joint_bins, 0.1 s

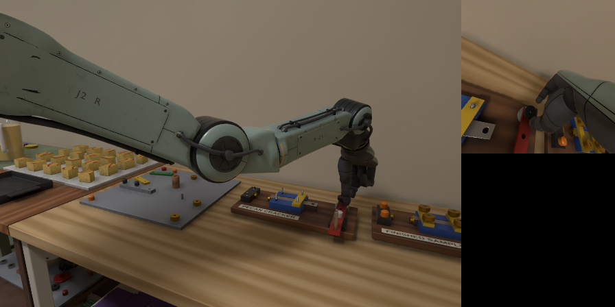R joints 34 56 46 12 -68 -20, 780 -411 63, 0 0 -100, 96 -27 0, 22, tips 15 26 149, 20 82 150, 8 52 89, -13 49 80. Torso joints 577. Base. Camera -17 -432 362, 87 43 -24, 44 -90 0

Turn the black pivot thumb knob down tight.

126 121 142 127 121 131 40 128 128 128 128 128 128 128 128 128 128 128 128 128 128 128 128
